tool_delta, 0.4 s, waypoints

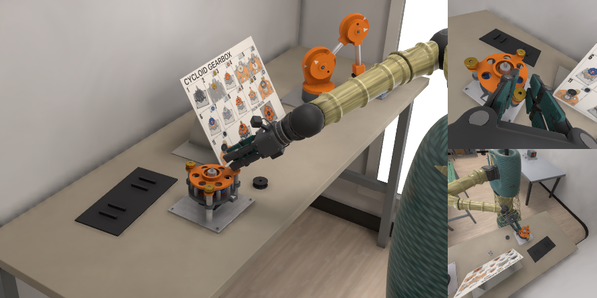R 39 896 1454, -77 61 20, 24 -1 97, 24. Base. Camera 1888, 1 51 86, 100 -1 0

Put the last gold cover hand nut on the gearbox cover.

R498501502500500500476 B500500500
